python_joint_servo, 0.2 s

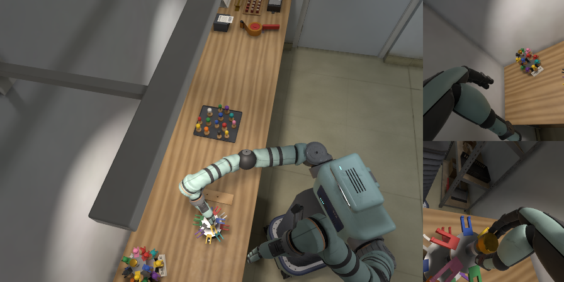R joints 94 37 -48 39 153 -124 -34, 610 -142 260, 0 1 -100, -27 96 1, 39, tips 13 13 104, 18 65 105, 4 65 105. L joints 151 46 -83 49 149 -131 85, 488 113 640, 0 0 -100, -100 0 0, 81, tips 13 10 103, 18 -89 104, 3 -90 105. Torso joints 223. Base. Camera 626 193 1498, -10 -49 -87, -95 30 -6
right.servo_j([1.633, 0.642, -0.836, 0.688, 2.668, -2.169, -0.594])
right.gripper.move(0.039)
right.move_thumb(0.013, 0.013, 0.104)
right.move_index(0.018, 0.065, 0.105)
right.move_middle(0.004, 0.065, 0.105)
left.servo_j([2.637, 0.795, -1.447, 0.855, 2.604, -2.280, 1.476])
left.gripper.move(0.081)
left.move_thumb(0.013, 0.010, 0.103)
left.move_index(0.018, -0.089, 0.104)
left.move_middle(0.003, -0.090, 0.105)
torso.move(0.223)
base.move(0.000, 0.000, 0.000)

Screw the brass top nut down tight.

right.servo_j([1.639, 0.622, -0.820, 0.656, 2.664, -2.209, -0.590])
right.move_thumb(0.012, 0.014, 0.104)
right.move_middle(0.004, 0.064, 0.105)
left.servo_j([2.637, 0.795, -1.447, 0.857, 2.604, -2.279, 1.477])
base.move(0.000, 0.000, 0.001)
